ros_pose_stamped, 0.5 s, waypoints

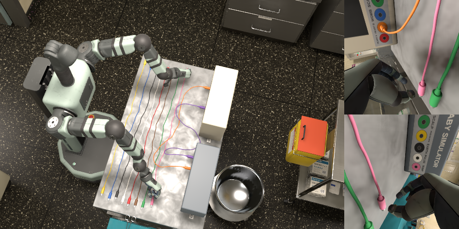R 579 -372 44, 2 -70 -71, 100 2 0, 8, tips 13 24 105, 13 54 105, 6 36 62, -9 34 55. L 573 403 45, -1 71 -71, -100 -1 0, 8, tips 13 -24 105, 13 -54 105, 6 -37 62, -8 -34 55. Base. Camera 715 -696 2026, -7 38 -92, 97 25 2
right_pose: {position: {x: 0.5793, y: -0.3716, z: 0.0439}, orientation: {x: 0.648, y: 0.661, z: -0.264, w: 0.272}}
right_gripper: {position: 0.0082}
right_thumb: {thumb_x: 0.0128, thumb_y: 0.0244, thumb_z: 0.1047}
right_index: {index_x: 0.0129, index_y: 0.0539, index_z: 0.1050}
right_middle: {middle_x: 0.0055, middle_y: 0.0364, middle_z: 0.0619}
right_ring: {ring_x: -0.0085, ring_y: 0.0340, ring_z: 0.0550}
left_pose: {position: {x: 0.5728, y: 0.4030, z: 0.0447}, orientation: {x: -0.657, y: 0.649, z: 0.273, w: 0.268}}
left_gripper: {position: 0.0082}
left_thumb: {thumb_x: 0.0128, thumb_y: -0.0244, thumb_z: 0.1048}
left_index: {index_x: 0.0132, index_y: -0.0538, index_z: 0.1055}
left_middle: {middle_x: 0.0056, middle_y: -0.0366, middle_z: 0.0620}
left_ring: {ring_x: -0.0084, ring_y: -0.0337, ring_z: 0.0552}
base: {forward: 0.0000, left: 0.0000, turn_left: 0.000}

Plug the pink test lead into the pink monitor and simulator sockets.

right_pose: {position: {x: 0.5758, y: -0.3706, z: 0.0112}, orientation: {x: 0.627, y: 0.680, z: -0.254, w: 0.282}}
right_gripper: {position: 0.0085}
right_thumb: {thumb_x: 0.0127, thumb_y: 0.0245, thumb_z: 0.1048}
right_index: {index_x: 0.0128, index_y: 0.0540, index_z: 0.1050}
right_middle: {middle_x: 0.0055, middle_y: 0.0364, middle_z: 0.0620}
right_ring: {ring_x: -0.0085, ring_y: 0.0342, ring_z: 0.0548}
left_pose: {position: {x: 0.5725, y: 0.4056, z: 0.0107}, orientation: {x: -0.657, y: 0.650, z: 0.273, w: 0.268}}
left_gripper: {position: 0.0086}
left_thumb: {thumb_x: 0.0127, thumb_y: -0.0245, thumb_z: 0.1047}
left_index: {index_x: 0.0131, index_y: -0.0537, index_z: 0.1054}
left_middle: {middle_x: 0.0056, middle_y: -0.0367, middle_z: 0.0621}
left_ring: {ring_x: -0.0084, ring_y: -0.0337, ring_z: 0.0545}
